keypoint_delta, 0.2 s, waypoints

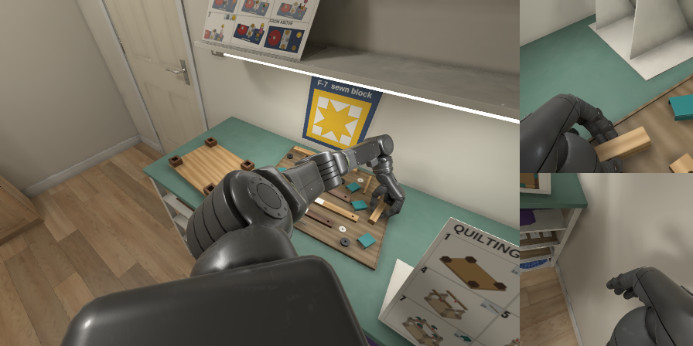R 352 419 -397, -26 97 0, 97 26 2, 96, tips 15 -12 123, 21 106 124, 4 106 125, -13 107 122, -28 104 102. L 405 594 427, -23 94 -25, -73 0 68, 19, tips 15 -27 125, 24 -61 126, 7 -61 126, -10 -40 66, -22 -40 59. Base. Head 79 44. Camera 622, 0 69 72, 100 0 0

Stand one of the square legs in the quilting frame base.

R499500500501500499501500499 L499501501513500489488500512t502482495i499505498m499505497r500500497l501500498 B500500500
